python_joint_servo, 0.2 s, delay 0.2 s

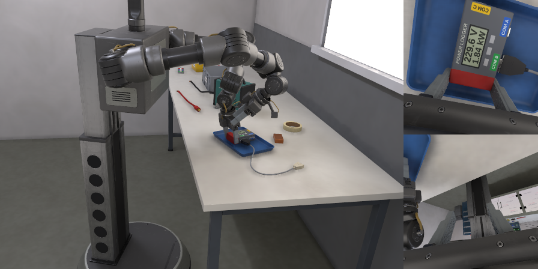R joints 105 -9 -127 65 -72 73 156, 448 -9 1013, -69 8 -72, -3 -100 -8, 60. L joints 92 19 -126 121 -67 -24 49, 425 209 829, 16 13 -98, 63 -78 0, 70. Torso joints 754. Base. Camera 522 -1374 1538, -14 90 -40, 99 17 4
right.servo_j([1.838, -0.161, -2.222, 1.138, -1.262, 1.275, 2.720])
right.gripper.move(0.060)
left.servo_j([1.607, 0.335, -2.200, 2.112, -1.175, -0.417, 0.855])
left.gripper.move(0.070)
torso.move(0.754)
base.move(0.000, 0.000, 0.000)

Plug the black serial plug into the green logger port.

right.servo_j([1.845, -0.160, -2.225, 1.145, -1.250, 1.280, 2.731])
left.servo_j([1.602, 0.332, -2.205, 2.114, -1.176, -0.432, 0.861])
left.gripper.move(0.060)
torso.move(0.752)
